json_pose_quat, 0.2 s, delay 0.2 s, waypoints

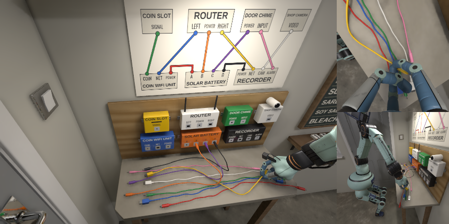R 420 -288 798, 29 26 -92, 54 -84 -7, 12, tips 0 28 100, 6 4 145, -6 4 145. Base. Head -8 34. Camera 69 198 1428, 82 -11 -56, -13 -99 0
{"arm": {"position": [0.420, -0.288, 0.798], "rotation": [0.087, -0.942, -0.271, -0.177], "gripper": 0.012, "thumb": [0.000, 0.028, 0.100], "index": [0.006, 0.004, 0.145], "middle": [-0.006, 0.004, 0.145]}, "base": [0.000, 0.000, 0.000], "head": [-0.132, 0.595]}

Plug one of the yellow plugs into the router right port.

{"arm": {"position": [0.416, -0.287, 0.810], "rotation": [0.077, -0.962, -0.235, -0.115], "gripper": 0.021, "index": [-0.013, 0.002, 0.134], "middle": [0.013, 0.002, 0.134]}, "base": [-0.001, 0.000, 0.000], "head": [-0.131, 0.597]}
